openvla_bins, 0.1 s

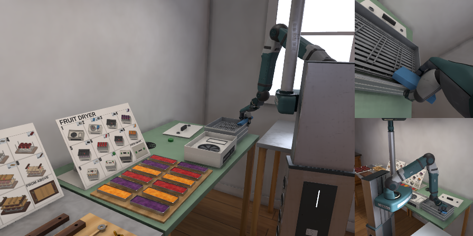R 438 36 1695, 2 95 31, -55 -25 80, 18, tips 15 20 124, 16 61 123, 6 46 61. Base. Camera 548, 2 -97 -26

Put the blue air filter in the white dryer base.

128 131 129 128 129 128 9 128 128 128 128 128 128 128 128 128 128 128 128
